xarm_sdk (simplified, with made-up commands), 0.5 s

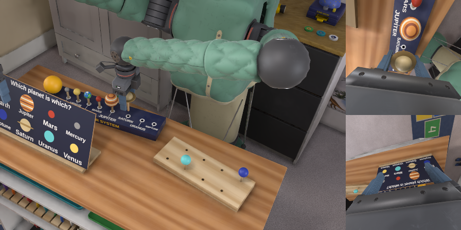R 816 -352 303, 0 0 -100, 0 -100 0, 110. L 483 -137 105, 0 1 -100, -99 -12 0, 54. Camera 1276 412 985, -65 -30 -70, -47 88 5
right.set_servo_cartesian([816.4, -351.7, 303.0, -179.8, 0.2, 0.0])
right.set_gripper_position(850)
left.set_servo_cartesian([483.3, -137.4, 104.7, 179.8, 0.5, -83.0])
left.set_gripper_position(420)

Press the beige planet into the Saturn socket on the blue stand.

right.set_servo_cartesian([814.9, -350.3, 304.6, -179.9, 0.1, 0.0])
left.set_servo_cartesian([481.5, -137.8, 98.9, 179.9, 0.2, -83.0])
left.set_gripper_position(344)
